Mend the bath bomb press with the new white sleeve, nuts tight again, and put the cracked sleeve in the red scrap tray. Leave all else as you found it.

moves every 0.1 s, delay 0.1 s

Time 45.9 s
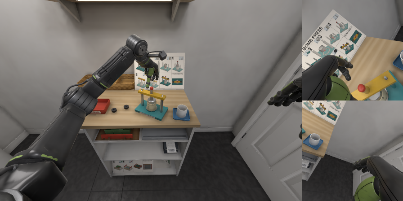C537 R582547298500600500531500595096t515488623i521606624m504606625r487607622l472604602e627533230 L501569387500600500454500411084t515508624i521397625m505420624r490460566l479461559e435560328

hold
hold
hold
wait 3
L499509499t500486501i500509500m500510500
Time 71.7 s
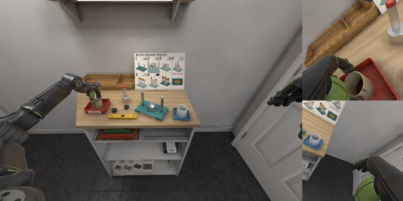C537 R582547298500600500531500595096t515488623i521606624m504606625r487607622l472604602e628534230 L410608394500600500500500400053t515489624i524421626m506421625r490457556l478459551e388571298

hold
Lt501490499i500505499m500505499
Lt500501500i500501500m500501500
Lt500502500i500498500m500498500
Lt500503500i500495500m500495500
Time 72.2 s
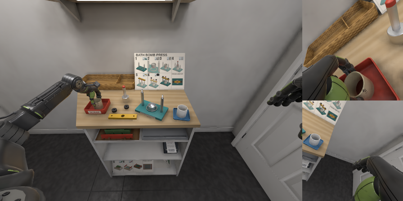C537 R582547298500600500531500595096t515488623i521606624m504606625r487607622l472604602e627534230 L410608395500600500500500400055t515491624i524420625m506420625r490457556l478459551e388571298

L500499499t500509500i500488500m500488500r500501502l500501502
Lt500511500i500487500m500487500r500503503l501503503
Lt500507500i500492500m500491500r500502506l501502505
Lt500502500m500497500r500501504
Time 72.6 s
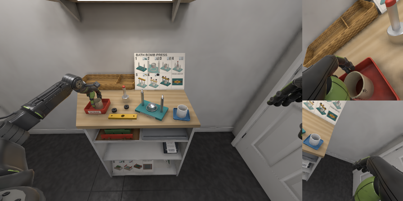C537 R582547298500600500531500595096t515488623i521606624m504606625r487607622l472604602e627534230 L410609395500600500500500400078t515500624i524407626m507408625r490460559l479461554e388571298

Lt500499500r500500503l500501503
L501497499r500500502l500500502
L501491499r500500502
L501481500r500500502l501500502
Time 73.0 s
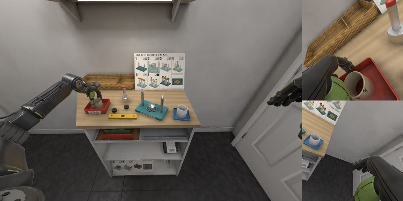C537 R582547298500600500531500595096t515488623i521606624m504606625r487607622l472604602e627534230 L410608395500600500500500400079t515500624i524406626m507406625r490460563l478462558e388571298

L501468500r500500502
L501455500500502500500r500500502l500500501
L509450499500503500500l500499501
L524453497e510486514
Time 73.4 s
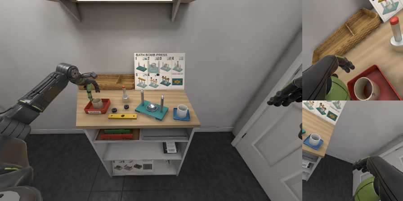C537 R582547298500600500531500595096t515488623i521606624m504606625r487607622l472604602e628534230 L410593395500600500498500400079t515500624i524406626m507406625r490460566l479462559e389569301

L539465494500503501500e511490513
L550479491500505501500e513498513
L555489490500506500500
L557493490500507500500
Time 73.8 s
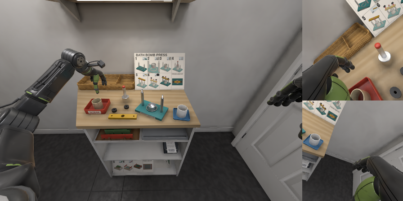C537 R582547298500600500531500595096t515488623i521606624m504606625r487607622l472604602e627534230 L428581393499600500493500400079t515500624i524406626m507406625r490460566l479461560e394565307

L558495491500507499500
L557498492500506499500
L556499493500505500500
L557498493500505500500
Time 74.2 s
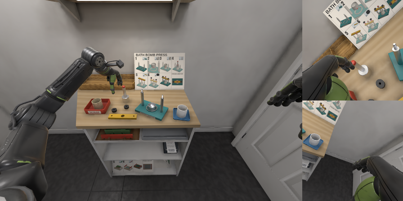C537 R582547298500600500531500595096t515488623i521606624m504606625r487607622l472604602e627534230 L452580389500600500483500401079t515500624i524406626m507406625r490460566l479461560e402567313

L556497493500505500500
L556498493500505500500
L556498493500505500500e534496516
L557497492500505500500
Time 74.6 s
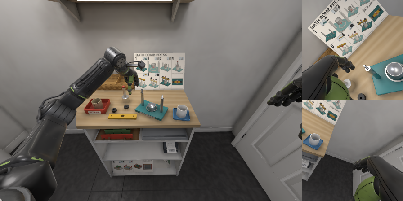C537 R582547298500600500531500595096t515488623i521606624m504606625r487607622l472604602e627534230 L477579387500600500476500403079t515500624i524406626m507406625r490460566l479461560e416568321

L557497491500505500500
L556497491500505499500
L555498492501505499500
L555498492501505500500
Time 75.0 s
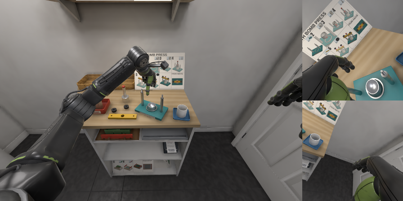C537 R582547298500600500531500595096t515488623i521606624m504606625r487607622l472604602e627533230 L501578383500600500469500405079t515500624i524406626m507406625r490460566l479461560e432566327

L555500492500506500500
L555501491500509499500
L555505492501510499500e539495499
L554511492501506500500
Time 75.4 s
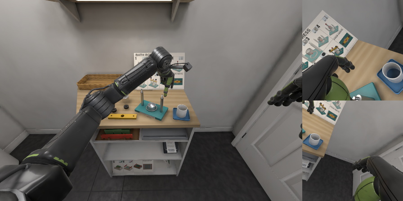C537 R582547298500600500531500595096t515488623i521606624m504606625r487607622l472604602e627533230 L525579380500600500458500409079t515500624i524406626m507406625r490460566l479461560e450564328

L548520493500503500500
L538532494
L523535496501501499500
L510529498501501499500
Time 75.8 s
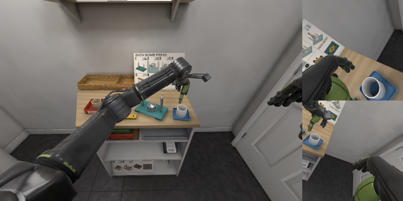C537 R582547298500600500531500595096t515488623i521606624m504606625r487607622l472604602e626534230 L545590377499600499454499411079t515500624i524406626m507406625r490460566l479461560e466565326

L502518499
L499508499
hold
hold
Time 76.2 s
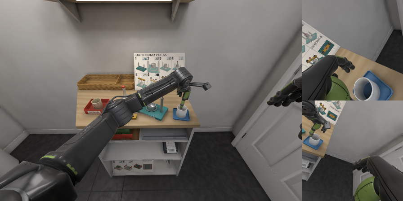C537 R582547298500600500531500595096t515488623i521606624m504606625r487607622l472604602e627533230 L547597377500600500453500411079t515500624i524406626m507406625r490460566l479461560e468570325

hold
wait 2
L497499500
L496499500
hold
